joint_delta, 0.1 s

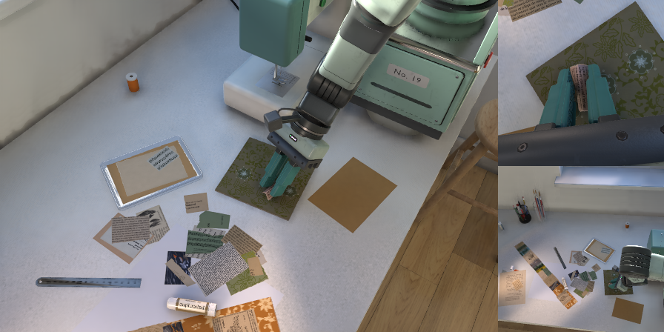R joints -95 63 -21 133 -12 -48 -152, 117 377 24, 16 53 -83, 96 -28 0, 18. Camera -119 833 711, 34 -53 -78, -83 -55 2

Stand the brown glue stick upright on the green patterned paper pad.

R500499500500500500500528
